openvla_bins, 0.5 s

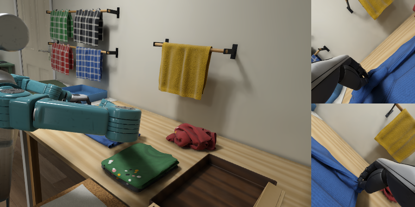R -115 131 1025, 14 83 53, 62 -50 61, 0, tips 14 44 122, 22 52 124, 4 53 124. L -384 43 1201, 20 79 58, -60 57 -56, 0, tips 15 -43 122, 21 -54 125, 4 -53 123. Base. Camera 462, 8 -96 -28

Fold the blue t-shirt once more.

127 130 128 126 128 128 0 128 128 128 128 128 128 128 128 128 124 135 126 133 130 124 0 128 128 128 128 128 128 128 128 128 128 128 128
